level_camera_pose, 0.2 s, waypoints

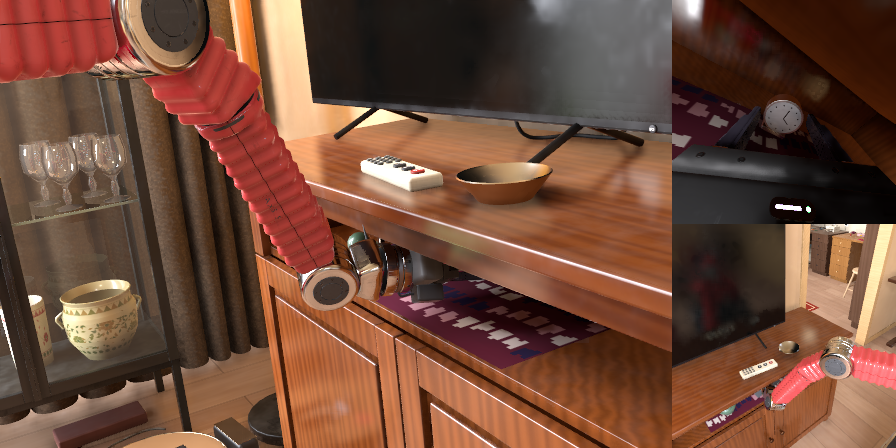R 217 340 972, 97 14 21, 25 -42 -87, 85. Camera 1003, -3 25 97, 99 11 0
R554585493597514521525458413085

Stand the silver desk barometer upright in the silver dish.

R554585493597514521525458413047
